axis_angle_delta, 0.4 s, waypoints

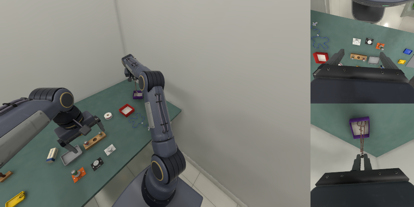R 621 -566 201, 32 -39 -86, 77 63 0, 9. L 373 -62 242, 0 0 -100, 0 100 0, 110. Camera 23 -67 658, 44 -57 -70, -79 -61 0

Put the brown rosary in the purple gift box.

right position: -1.0 -2.0 -4.0; rotation: 0.90 0.44 -0.04 0.4; gripper: 0.7
left position: 0.0 0.0 0.0; rotation: -0.63 -0.78 0.00 0.1
